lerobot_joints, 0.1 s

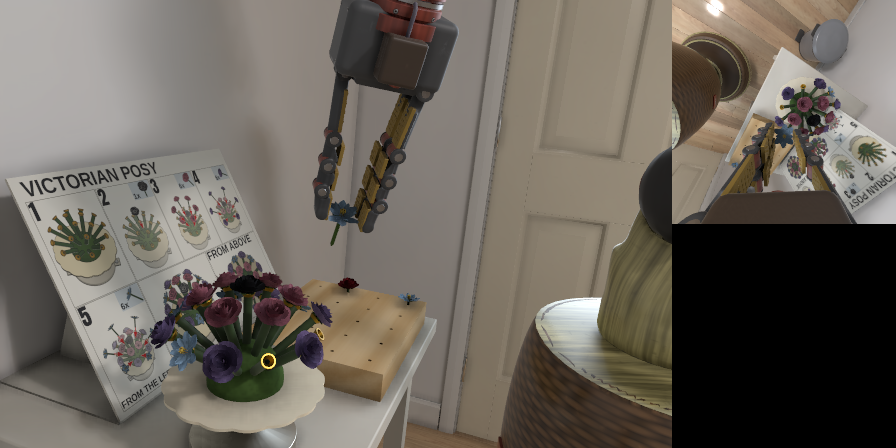R joints -31 -15 22 115 -21 56 -66, 419 137 285, 21 -22 -95, 94 33 13, 29. Torso joints 133. Base. Camera 368 641 390, 11 -96 -25, -99 -14 7
{"j1.pos": -30.9, "j2.pos": -14.9, "j3.pos": 22.2, "j4.pos": 115.1, "j5.pos": -21.1, "j6.pos": 55.6, "j7.pos": -65.5, "grip.pos": 22, "t1.pos": 132.5, "forward.pos": 0.0, "left.pos": 0.0, "turn_left.pos": 0.0}

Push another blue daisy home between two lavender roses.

{"j1.pos": -38.5, "j2.pos": -7.6, "j3.pos": 23.5, "j4.pos": 109.8, "j5.pos": -26.1, "j6.pos": 57.5, "j7.pos": -60.8, "grip.pos": 19, "t1.pos": 132.5, "forward.pos": 0.0, "left.pos": 0.0, "turn_left.pos": 0.0}
